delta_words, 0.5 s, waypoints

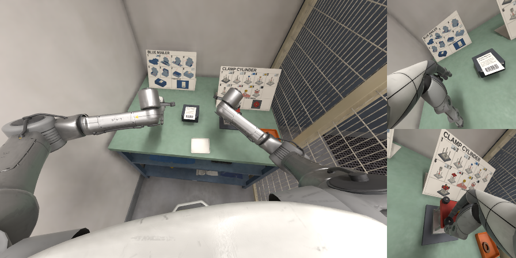R 229 616 571, -2 100 0, 57 1 82, 10, tips 15 31 134, 17 67 136, 7 47 72, -10 44 63. L -173 547 494, 0 100 0, 16 0 -99, 104, tips 9 10 133, 25 -112 135, 6 -113 135, -11 -113 131. Base. Camera 755, 0 82 58, 100 0 0

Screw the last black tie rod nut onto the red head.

R left 2 up 1 cw 26 tipright 1 open 2t500498500i499502500m500500501r500500502 L right 0 tipaway 0 B500500500
